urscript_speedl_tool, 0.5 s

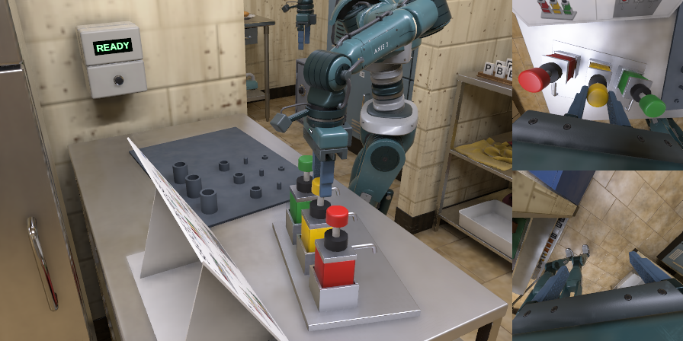R 185 387 1910, 0 100 0, 29 0 96, 110. L 110 403 742, 0 100 -1, -16 1 99, 35. Base. Camera 1475, -1 45 89, 100 2 0

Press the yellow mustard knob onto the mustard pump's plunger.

speedl(in_tool([0.000, 0.000, 0.000, 0.00, 0.00, 0.00]), a=5) # right
rq_move(0) # right
speedl(in_tool([0.000, 0.000, 0.000, 0.00, 0.00, 0.00]), a=5) # left
rq_move(145) # left
set_base([0.000, 0.000, 0.000])
